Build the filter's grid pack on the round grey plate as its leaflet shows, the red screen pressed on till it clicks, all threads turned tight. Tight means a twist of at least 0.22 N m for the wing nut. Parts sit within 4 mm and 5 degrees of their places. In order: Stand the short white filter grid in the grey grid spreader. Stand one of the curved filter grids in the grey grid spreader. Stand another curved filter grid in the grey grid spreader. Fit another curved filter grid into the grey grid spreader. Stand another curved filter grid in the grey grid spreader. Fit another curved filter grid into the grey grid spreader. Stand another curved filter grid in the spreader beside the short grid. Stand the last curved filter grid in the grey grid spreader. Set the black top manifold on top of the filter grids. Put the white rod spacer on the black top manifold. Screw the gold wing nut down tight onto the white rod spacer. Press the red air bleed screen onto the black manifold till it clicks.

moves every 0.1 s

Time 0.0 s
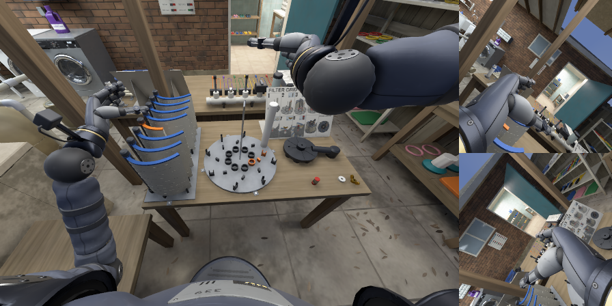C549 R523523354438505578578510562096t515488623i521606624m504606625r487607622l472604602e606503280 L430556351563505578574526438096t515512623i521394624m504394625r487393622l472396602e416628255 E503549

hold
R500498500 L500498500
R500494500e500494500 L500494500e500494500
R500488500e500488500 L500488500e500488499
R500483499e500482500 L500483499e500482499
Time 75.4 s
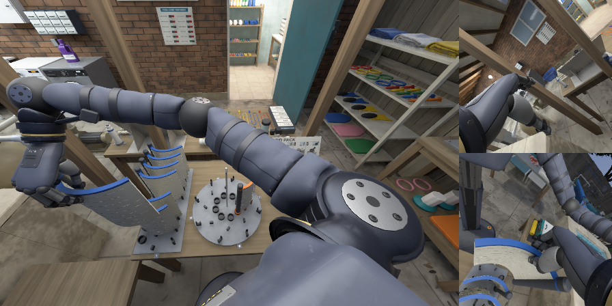C546 R408583297500600500495500400004t516536624i524556625m506554625r490543556l478542551e482551330 L332576318471587541511545411096t515512623i521394624m504394625r487393622l472396602e377580212 E460546

hold
hold
R504500504500505500500
R508499507500509500500
R512499511500513501500t507551462m497470478
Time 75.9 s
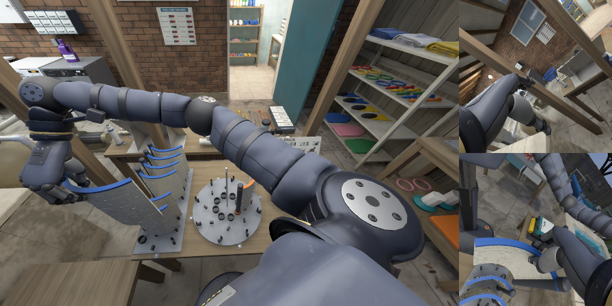C546 R410584299500600500486500401004t516536624i524556625m506554625r490543556l478542551e485552333 L332576318471587541511545411096t515512623i521394624m504394625r487393622l472396602e377580213 E460546

R515498514500517501500
R517498516500519500500
R517498515500519500500e533497521
R516499515500519500500
R516498515500519500500
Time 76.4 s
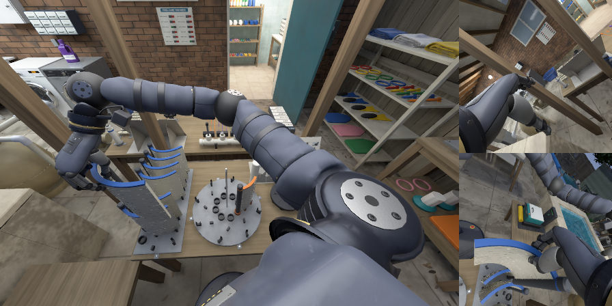C546 R419584307499600500453500412004t516536624i524556625m506554625r490543556l478542551e501553344 L332577318471587541511545411096t515512623i521394624m504394625r487393622l472396602e377580212 E460546

R516499515500519500500
R516498515500519500500
R516498515500519500500
R516498515500519500500
R516499515500519500500
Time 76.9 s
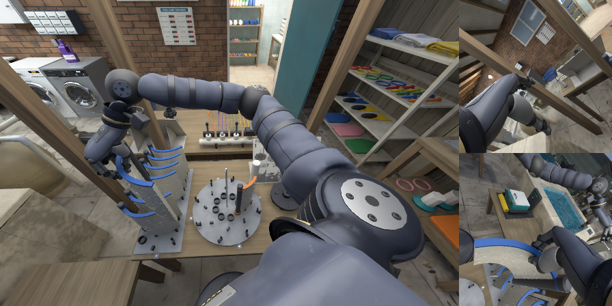C546 R427584315499600500425499434004t516536624i524556625m506554625r490543556l478542551e517553351 L332577318471587541511545411096t515512623i521394624m504394625r487393622l472396602e377580212 E460546

R516498515500519500500t506551463
R516498515500518500500e527491505
R516498516500518500500
R517499515500519500500
R516498515500519500500
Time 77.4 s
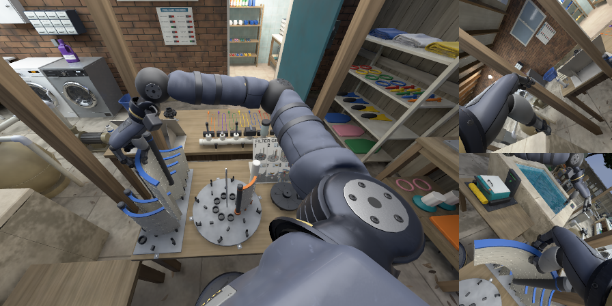C546 R436583324499600500407499464004t515536624i524556625m506554625r490543556l478542551e532550354 L332577318471587541511545411096t515512623i521394624m504394625r487393622l472396602e377580212 E460546

R516498515500519499500
R516498515500519499500
R516499515500519500500
R516499515500519500500
R516499515500519500500
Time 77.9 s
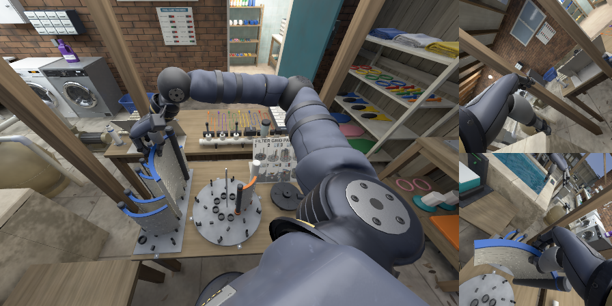C546 R444583332499600500400499499004t515536624i524556625m506554625r490543556l478542551e544548354 L332577318471587541511545411096t515512623i521394624m504394625r487393622l472396602e377580212 E460546

R516498515501519500500
R516498515501519499500
R515498515500519499500i494473485m497469477e514494498
R515498515500519500500e513493497
R516498515500519500500
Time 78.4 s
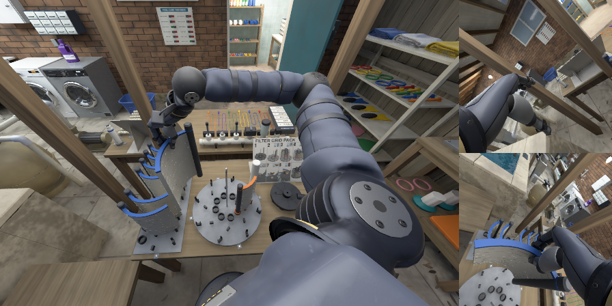C546 R452582341499600501406499534004t515536624i524556625m506554625r490543556l478542551e553545353 L332576318471587541511545411096t515512623i521394624m504394625r487393622l472396602e377579212 E460546

R516498515500519500500
R516499515500519499500
R516499515500519499500
R514498514501518500500
R509498508501511500500
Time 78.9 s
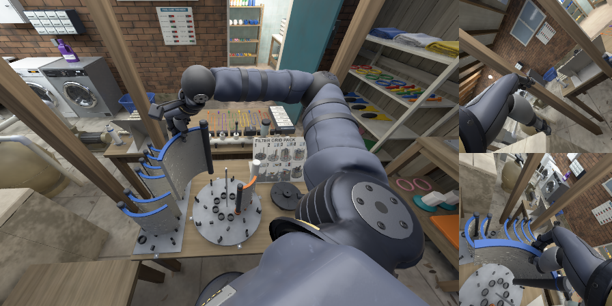C546 R460581349499600502423498564004t515536624i524556625m506554625r490543556l478542551e558544351 L332576318471587541511545411096t515512623i521394624m504394625r487393622l472396602e377580212 E460546

hold
hold
hold
hold
R507499507500508500500
R513499513500516500500
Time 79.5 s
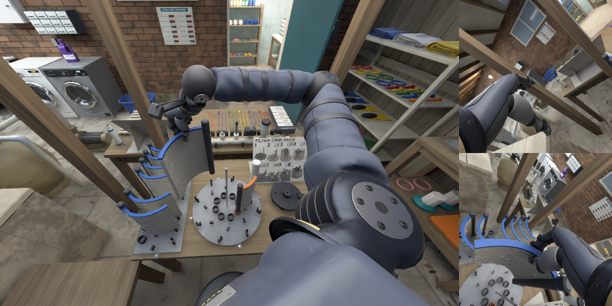C546 R462581350499600502426498568004t515536624i524556625m506554625r490543556l478542551e559544351 L332576318471587541511545411096t515512623i521394624m504394625r487393622l472396602e377580212 E460546

R516499515500519500500
R516498515500519500500t506551464m497469476
R516498515500520499500
R516498515500520499500e502496500
R515498515500519500500e502495499
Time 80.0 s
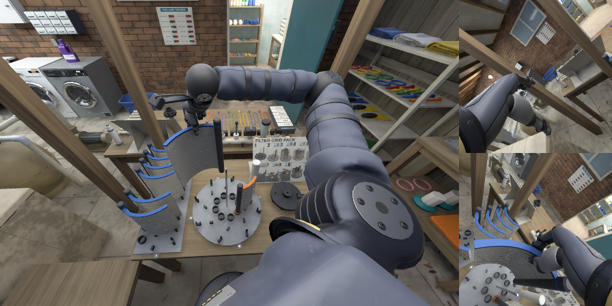C546 R470582358500600502455499590004t515536624i524556625m506554625r490543556l478542551e560544351 L332577318471587541511545411096t515512623i521394624m504394625r487393622l472396602e377580212 E460546

R516499515500519500500
R516499515500519499500
R516498515500519499500
R515499515500519500500
R515499515500519500500
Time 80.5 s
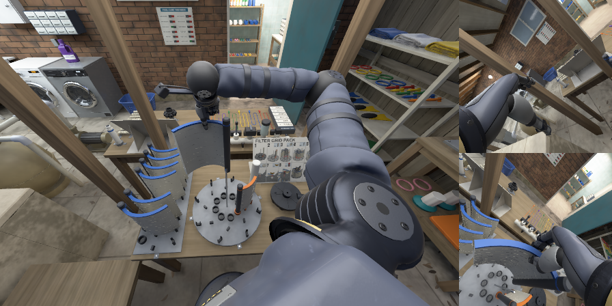C546 R479581367501600501490499599004t515536624i524556625m506554625r490543556l478542551e561544351 L332577318471587541511545411096t515512623i521394624m504394625r487393622l472396602e377580212 E460546

R516498515501519499500
R516498515501519499500
R516498515500519500500
R515499515500519500500e500496500
R515501515500519500500e499495500
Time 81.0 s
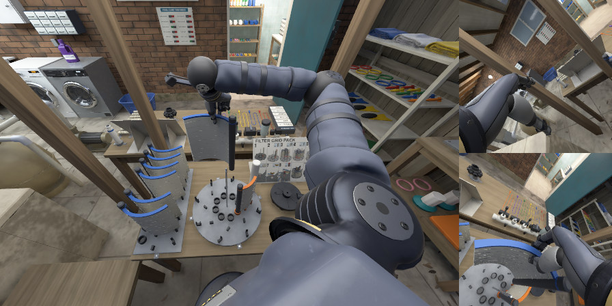C546 R486581374501600501522498598004t515536624i524556625m506554625r490543556l478542551e560543351 L332577318471587541511545411096t515512623i521394624m504394625r487393622l472396602e377580212 E460546

R515507515500518500500e499493499
R514523513500516499500e501501500
R511539510500513499500e498513502
R506550506500508500500e500517502
R503554502t505551465m497468475
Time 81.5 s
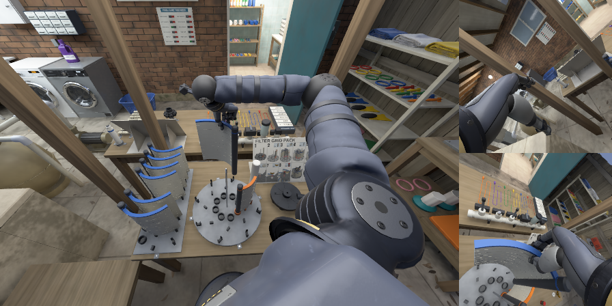C546 R493596381502600501550498587004t515536624i524556625m506554625r490543556l478542551e560546351 L332577318471587541511545411096t515512623i521394624m504394625r487393622l472396602e377580212 E460546

R501554500500501500500
R500554499
R500555499
R500554499e493518501
R500553499
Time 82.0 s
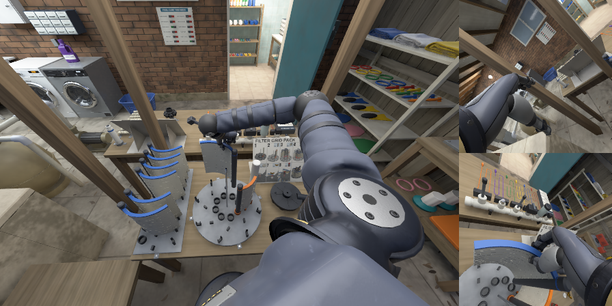C546 R494627382503600501550498586004t515535624i524556625m506554625r490543556l478542551e557558352 L332577318471587541511545411096t515512623i521394624m504394625r487393622l472396602e377580212 E460546

R500550499
R500541499
R500529500
R501515499
R501504499
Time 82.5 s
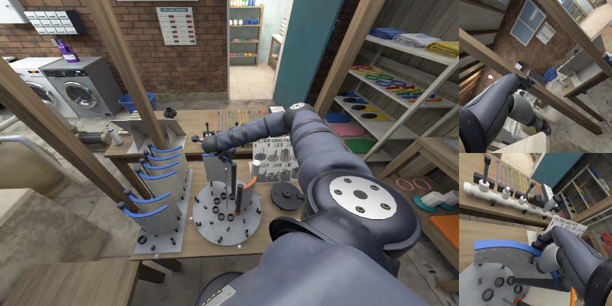C546 R494646381503600501550498586004t515535624i524555625m506554625r490543556l478542551e553566352 L332577318471587541511545411096t515512623i521394624m504394625r487393622l472396602e377580212 E460546

hold
hold
hold
hold
R499498500
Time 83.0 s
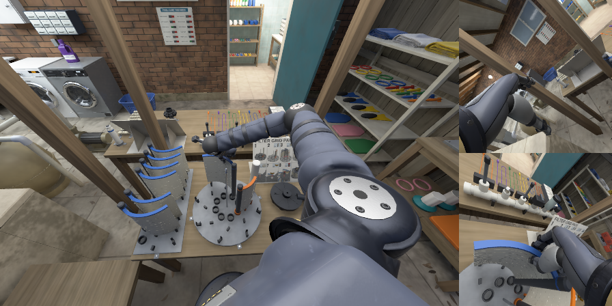C546 R494646381502600501550498586004t515535624i524555625m506554625r490543556l478542551e553566352 L332577318471587541511545411096t515512623i521394624m504394625r487393622l472396602e377580212 E460546

hold
hold
hold
R499504500500501501500
R499510501500503502500
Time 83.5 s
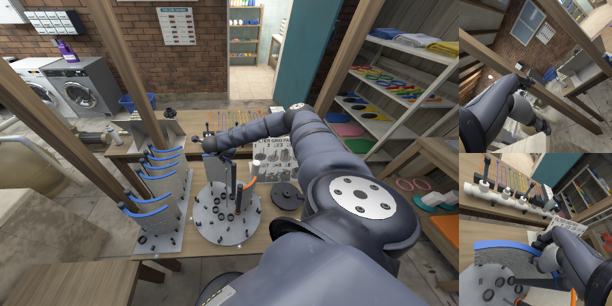C546 R493647382502600501551498586004t515535624i524555625m506554625r490543556l478542551e553567352 L332577318471587541511545411096t515512623i521394624m504394625r487393622l472396602e377580212 E460546

R499514500t505551465i494474486m497468474
R499515500
R500514500
R501512499
R501507499
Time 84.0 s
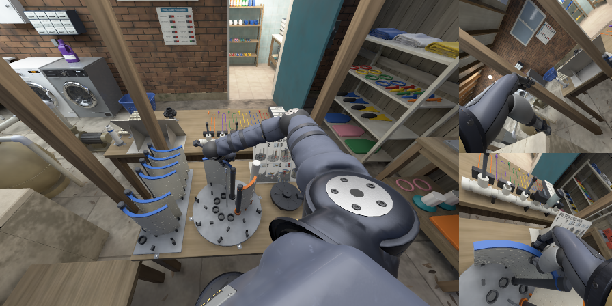C546 R493655382501600501553499585004t515535624i524555625m506554625r490543556l478542551e551571351 L332577318471587541511545411096t515512623i521394624m504394625r487393622l472396602e377580212 E460546

hold
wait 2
R500501500t503542477i495480490m498474482
Rt500516495i498493497m499490495
Rt500499500i500501500m500501500
Rt500498499i499502500m500502500
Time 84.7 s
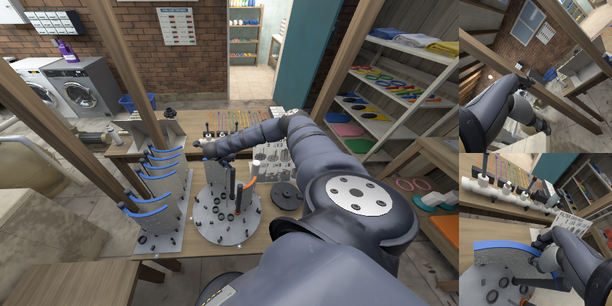C546 R493655382501600501553499585006t515534624i524556625m505554625r490543556l478542551e551571351 L332577318471587541511545411096t515512623i521394624m504394625r487393622l472396602e377580212 E460546

Rt500498499i500503500m500503500
Rt500497500i500504500m500504500
Rt500490500i500512500m500513500r500498504l501498502
Rt500490500i500512500m501514500r500499504l500499503
Rt500493500r500498507l500498506
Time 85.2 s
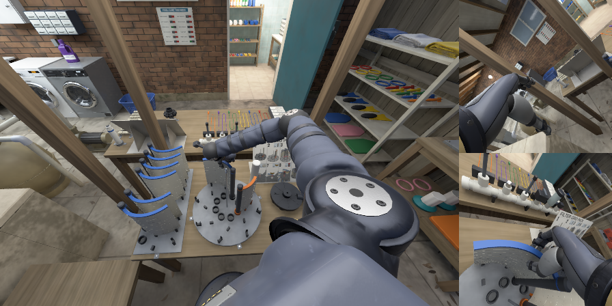C546 R493655382501600501553499585028t515524624i524568625m506567625r490541559l479540553e551571351 L332577318471587541511545411096t515512623i521394624m504394625r487393622l472396602e377580212 E460546

hold
R500499500m500501500r500500503l500500503
R500492500r500500502l501500502
R500482500t500501500r500500502
R498469500501499501500
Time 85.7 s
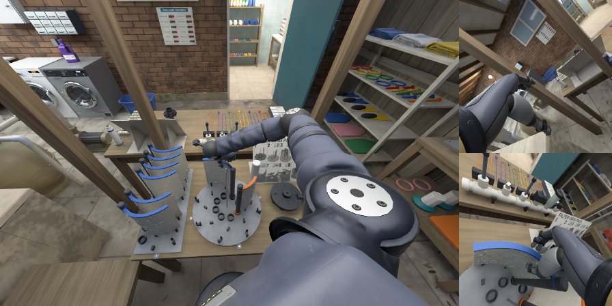C546 R493652382501600501553499585034t515522624i524571625m506571625r490541565l479539559e552570351 L332577318471587541511545411096t515512623i521394624m504394625r487393622l472396602e377580212 E460546

R494459499502499502500r500500502l500500501e507482502
R482467496505496504500e498485503
R467482494509493507500
R458493493512491509500
R455497493512490510500
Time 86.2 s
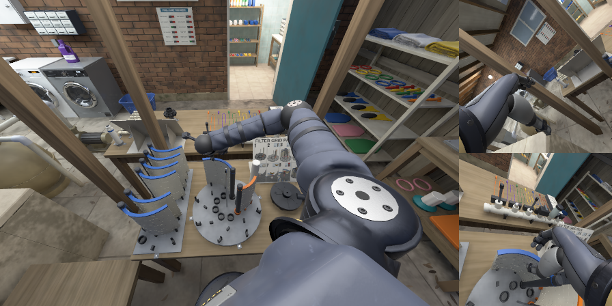C546 R480638380490599513545492589034t515522624i524571625m506571625r490541566l479539559e549565353 L332577318471587541511545411096t515512623i521394624m504394625r487393622l472396602e377580212 E460546

R453498493511489510500
R451498493509489509500e472507500
R450498493507489507500e471504500
R449497494505488506500e468505498
R448497495502488504500e469504497
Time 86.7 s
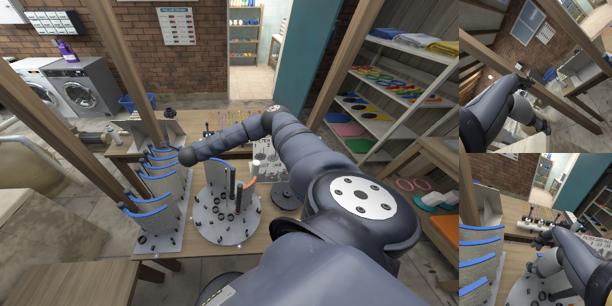C546 R453636377472593524527484595034t515522624i524571625m506571625r490541566l479539560e534569352 L332577318471587541511545411096t515512623i521394624m504394625r487393622l472396602e377580212 E460546

R448497495499488502500e467501496
R448497495497489500500e466498495
R448496495496489499500e464498493
R448496495494488498500e463498491
R448497496492488496500e461496488
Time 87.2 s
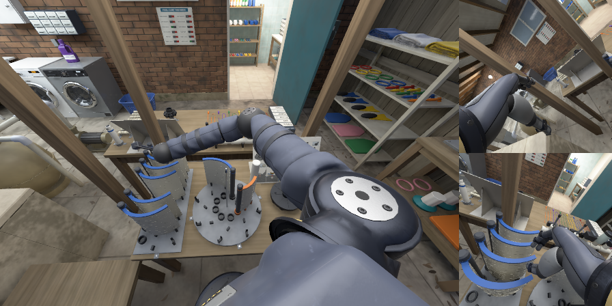C546 R427635374468594513508489599034t515522624i524571625m506571625r490541566l479539560e515568349 L332577318471587541511545411096t515512623i521394624m504394625r487393622l472396602e377580212 E460546

R454506496493490495500
R462519497494492496500
R478526498496495498500
R492523500
R501515500500500500500
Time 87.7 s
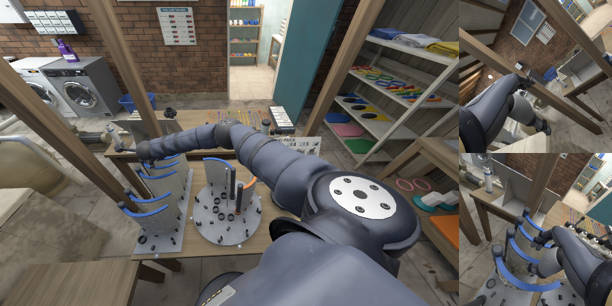C546 R408642372474597499493500600034t515522624i524571625m506571625r490541566l479539560e500573341 L332577318471587541511545411096t515512623i521394624m504394625r487393622l472396602e377580212 E460546

hold
hold
hold
hold
hold
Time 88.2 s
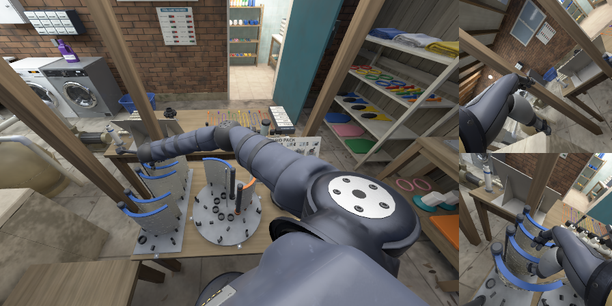C546 R408645372474596499493499600034t515522624i524571625m506571625r490541566l479539560e500574341 L332577318471587541511545411096t515512623i521394624m504394625r487393622l472396602e377580212 E460546

hold
R501501501
hold
hold
hold
